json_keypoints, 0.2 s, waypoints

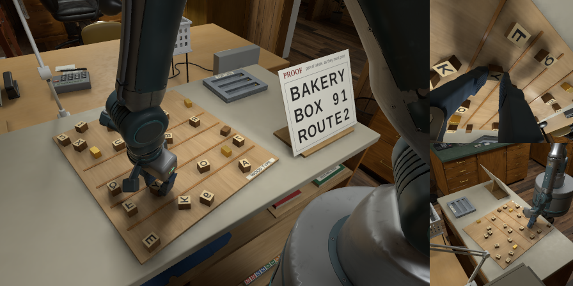R 482 115 38, 25 -15 -96, 95 25 21, 27. Base. Camera 105 313 514, 51 -55 -66, -72 -70 3
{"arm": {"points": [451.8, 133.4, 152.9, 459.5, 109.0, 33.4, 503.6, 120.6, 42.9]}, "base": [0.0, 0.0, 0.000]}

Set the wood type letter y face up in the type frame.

{"arm": {"points": [464.0, 110.4, 186.3, 475.7, 87.6, 67.5, 512.1, 97.6, 75.4]}, "base": [1.0, 0.0, 0.000]}
